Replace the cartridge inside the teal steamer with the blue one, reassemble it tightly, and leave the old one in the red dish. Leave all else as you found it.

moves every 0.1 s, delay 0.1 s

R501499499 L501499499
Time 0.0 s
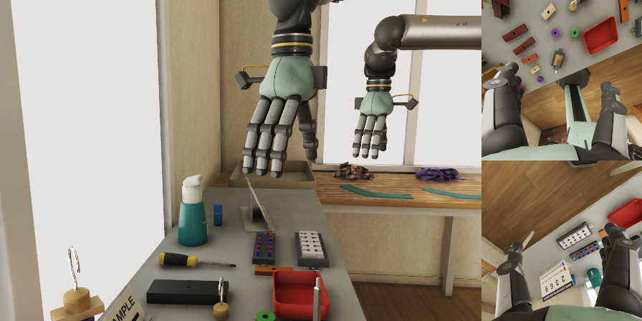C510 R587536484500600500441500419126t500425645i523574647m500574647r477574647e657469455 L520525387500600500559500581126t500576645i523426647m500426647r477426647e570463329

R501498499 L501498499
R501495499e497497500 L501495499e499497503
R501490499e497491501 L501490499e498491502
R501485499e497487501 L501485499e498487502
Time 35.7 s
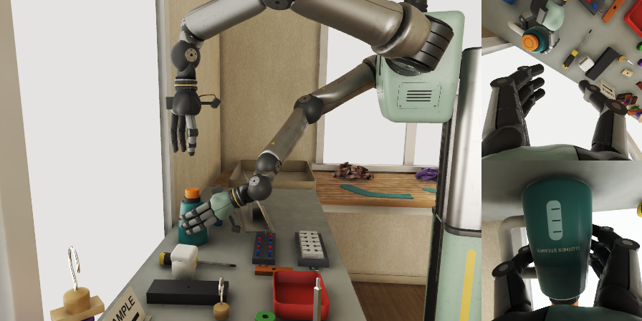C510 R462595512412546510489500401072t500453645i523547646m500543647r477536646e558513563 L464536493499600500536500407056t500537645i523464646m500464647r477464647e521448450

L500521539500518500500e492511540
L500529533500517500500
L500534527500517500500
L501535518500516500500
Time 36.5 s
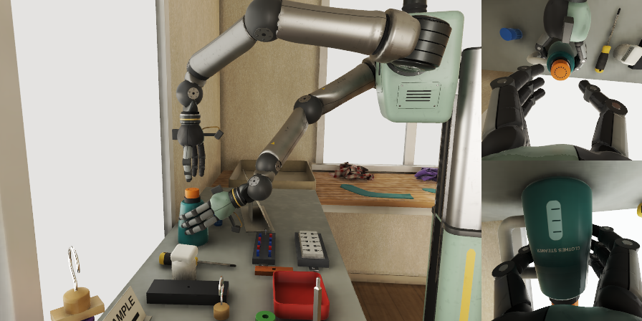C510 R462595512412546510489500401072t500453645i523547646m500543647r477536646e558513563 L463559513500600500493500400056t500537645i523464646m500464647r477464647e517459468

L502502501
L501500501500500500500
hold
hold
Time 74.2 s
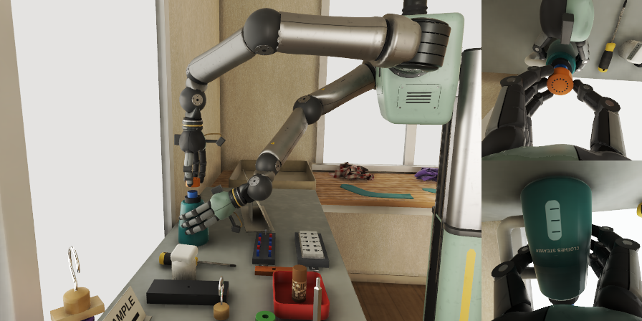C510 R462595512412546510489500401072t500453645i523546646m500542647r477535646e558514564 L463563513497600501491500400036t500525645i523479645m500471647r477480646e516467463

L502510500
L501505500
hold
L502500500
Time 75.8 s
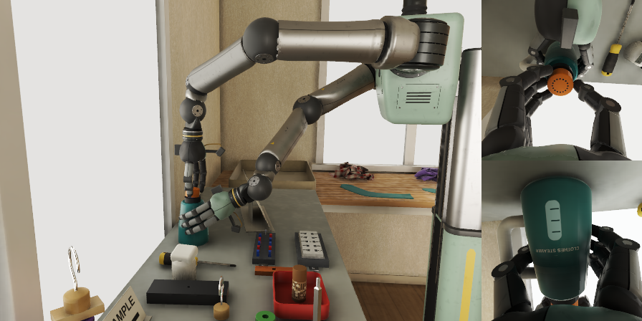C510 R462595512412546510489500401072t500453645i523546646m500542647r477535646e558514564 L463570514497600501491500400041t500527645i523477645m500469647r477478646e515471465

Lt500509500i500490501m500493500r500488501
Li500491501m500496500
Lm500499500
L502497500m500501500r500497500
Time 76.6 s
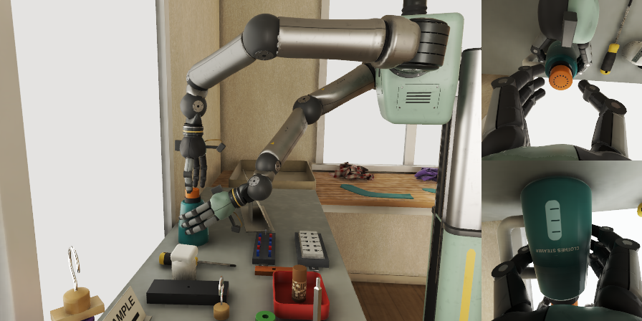C510 R462595512412546510489500401072t500453645i523546646m500542647r477535646e558514564 L463566514496600501492500400055t500537645i523465646m500464647r477464647e515470464

L502466496500486500500t500510500i500490500m500490500r500491500e502480499
L502464492500483500500m500493500r500493500e503475498
L502466486500482499500e505473494
L503472479500482499500e505480487
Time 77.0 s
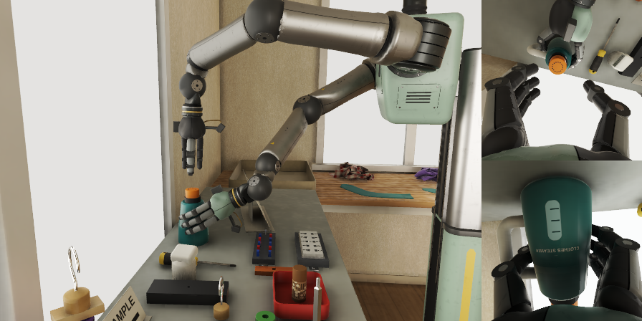C510 R462595512412546510489500401072t500453645i523546646m500542647r477535646e558514564 L463551511496600500514501401073t500546645i523455646m500455647r477455647e516461461

L503482471500483500500e504487481
L503492466500483500500e505491476
L503502465500482499500e504499477
L503509466500482499500e503506477
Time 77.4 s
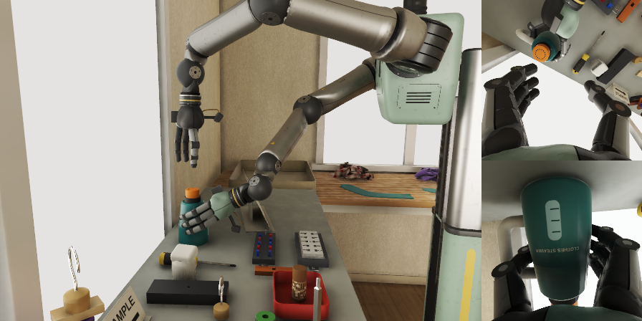C510 R462595512412546510489500401072t500453645i523546646m500542647r477535646e558514564 L464545498497600500540501408075t500547645i523454646m500454647r477454647e519453451

L503514467500483499500
L503517468500483500500
L503519470500483500500
L503520471500482500500
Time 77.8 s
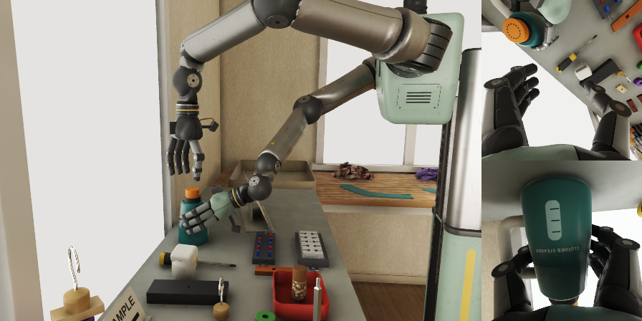C510 R462595512412546510489500401072t500453645i523546646m500542647r477535646e558514564 L465553481498600500565501424075t500547645i523454646m500454647r477454647e521458437

L503522471500482500500
L503522473500483500500
L503523474500483500500
L503525474500482500500
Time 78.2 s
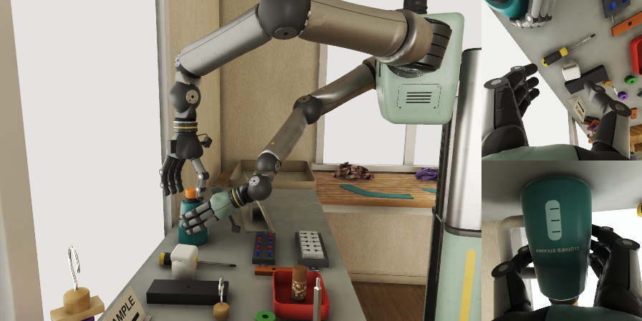C510 R462595512412546510489500401072t500453645i523546646m500542647r477535646e558514564 L466562470499600499582501442075t500547645i523454646m500454647r477454647e523463431

L503525475500482500500
L503525477500483500500
L502524480500485500500
L502520485500488500500
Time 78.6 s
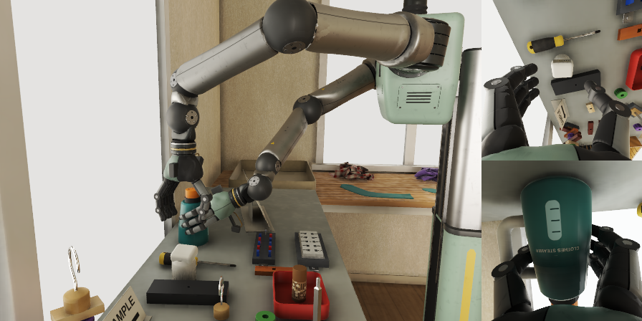C510 R462595512412546510489500401072t500453645i523546646m500542647r477535646e558514564 L466574459500600499594500466075t500547645i523454646m500454647r477454647e525470425

L502514492500492500500
L502508497500495500500
hold
L501500501
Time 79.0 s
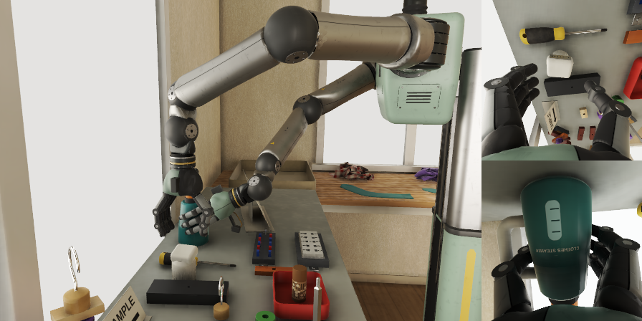C510 R462595512412546510489500401072t500453645i523546646m500542647r477535646e558514564 L467580456500600499597500477075t500547645i523454646m500454647r477454647e525475424

hold
hold
L500504500
L500511501t500498500i500502500m500501500r500501500
L500524502i500501500
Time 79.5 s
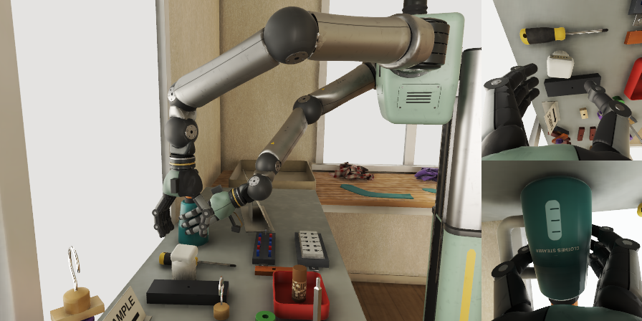C510 R462595512412546510489500401072t500453645i523546646m500542647r477535646e558514564 L466581456500600499597500477075t500547645i523454646m500454647r477454647e525476425

L500534502501500501500t500490500i500505500m500505500r500505500
L501538501t500498500i500503500m500503500r500502500
L501536500t500496500i500506500m500505500r500505500e496520515
L501527500t500495500i500508500m500507500r500507500
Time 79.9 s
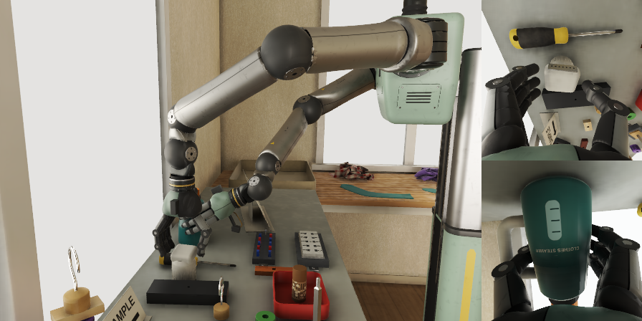C510 R462595512412546510489500401072t500453645i523546646m500542647r477535646e558514564 L466595456500600500597500477067t500542645i523457646m500457647r477457647e524484428

L501515501t500491500i500510500m500510500r500510500
L502506501t500489500i500511500m500511500r500511500
L502500500t500488500i500512500m500512500r500512500
Lt500494499i500502500m500504499r500503499
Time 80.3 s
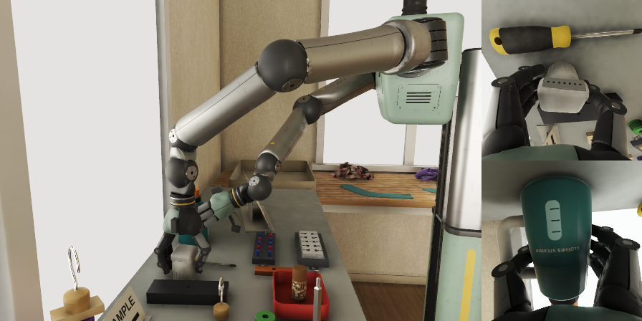C510 R462595512412546510489500401072t500453645i523546646m500542647r477535646e558514564 L466603456500600500597500477054t500536645i523468646m500464647r477467647e523488432

Lt500479494i500507498m500513497r500508498
L501498501t500465486i500513495m500522494r500514495
L501493501t500462483i500517495m500526493r500517495
L501486501t500461483i500519495m500530492r500520494
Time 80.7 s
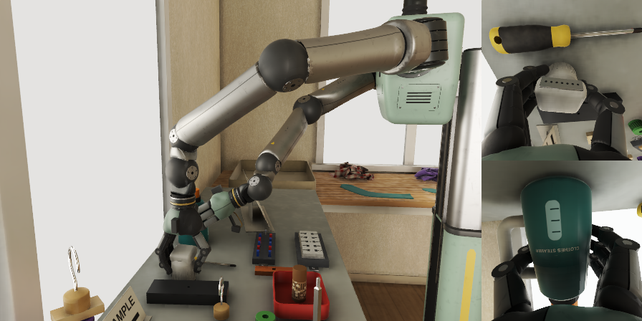C510 R462595512412546510489500401072t500453645i523546646m500542647r477535646e558514564 L466603456499600500597501477051t500532644i523473646m500463647r477471646e523487431

L501476500500504500500
L502466501500509499500t500463484
L502457503500513500500i500518495
Re502503496 L502454505500516500500e500473496
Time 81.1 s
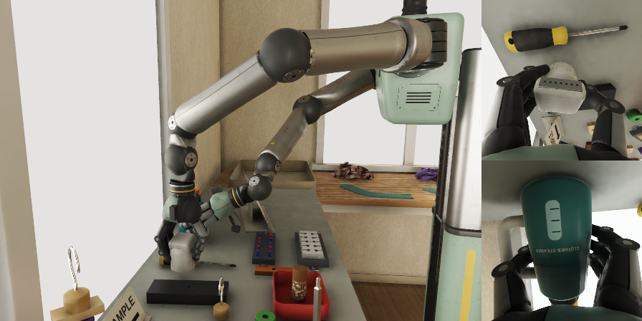C510 R462595512412546510489500401072t500453645i523546646m500542647r477535646e558514564 L465593456500600501595500470051t500532644i523473646m500463647r477471646e524482428

L501453507500517500500e499472501
Re502501495 L501453510499518500500
L501455513499517499500e499477505
L501455515500517499500e498474510
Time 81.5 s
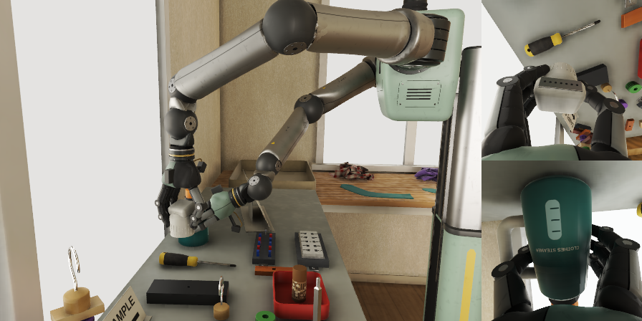C510 R462595512412546510489500401072t500453645i523546646m500542647r477535646e558513563 L465573459499600500585501447051t500532644i523473646m500463647r477471646e525470425

L499455521500518500500e497475513
L501458524500518500500e496479516
L501461528500517500500
L500464531500517500500
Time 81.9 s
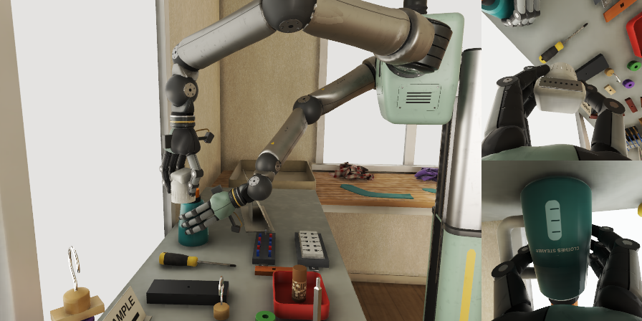C510 R462595512412546510488500401072t500453645i523546646m500542647r477535646e558514564 L465555467499600500567501426051t500532644i523473646m500463647r477471646e525459428

L500469536500518499500
L499474540499518499500
L500482543499517500500e493485539
L500489545500517500500e495485541
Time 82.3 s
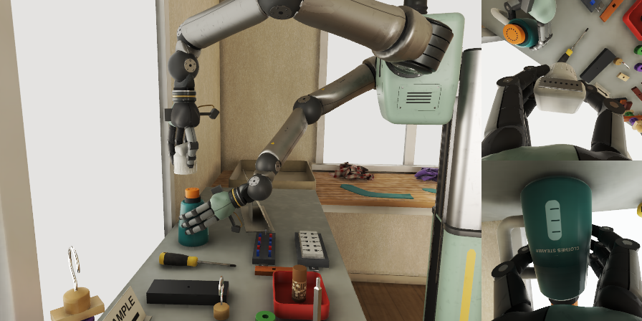C510 R462595512412546510489500401072t500453645i523546646m500542647r477535646e558514564 L464541483500600500545500411051t500532644i523473646m500463647r477471646e522452440

L500499545500517500500e495494541
L500510543500517500500e493506542
L500521538500517500500e493516535
L500529533501517500500
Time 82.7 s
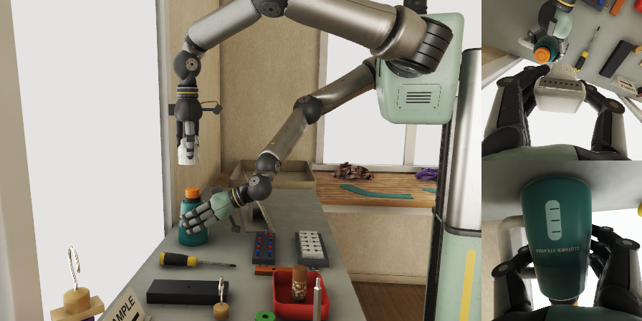C510 R462595512412546510489500401072t500453645i523546646m500542647r477535646e558514564 L464542504500600500517500401051t500532644i523473646m500463647r477471646e519451460

L501533523501516500500
L501531512500513501500
L501522505500509501500
L502512502500506501500
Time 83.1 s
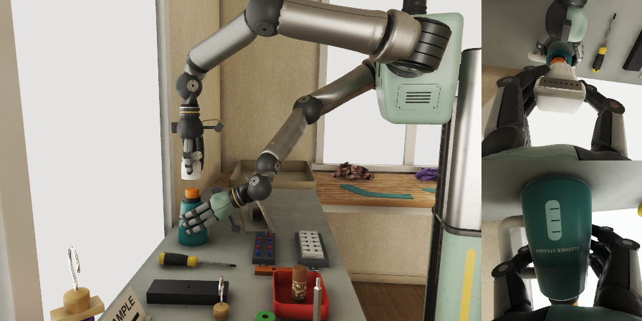C510 R462595512412546510489500401072t500453645i523546646m500542647r477535646e558514564 L463555513500600500496500400051t500532644i523473646m500463647r477471646e517457467

L502505501
L502501500
L502500500500500500500
L502499500
